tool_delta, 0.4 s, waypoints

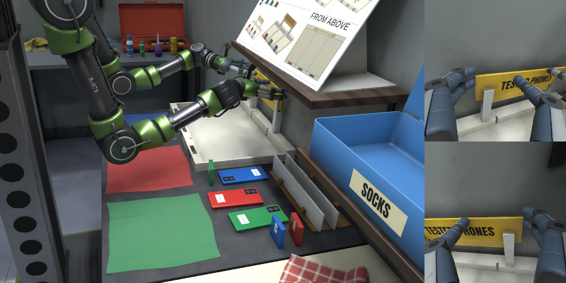R 228 422 1193, 91 13 39, 39 3 -92, 91, tips 0 -55 145, 12 53 147, -12 54 147. L 171 423 1388, 98 14 -10, -9 -4 -99, 64, tips 0 41 146, 12 -41 146, -12 -40 146. Base. Camera 625, 2 47 88, 100 -3 0

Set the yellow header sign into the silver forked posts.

R489497502501500500485t500500500i500500500m500476500 L488504502499500500485t500500500i500500500m500520498 B500500500
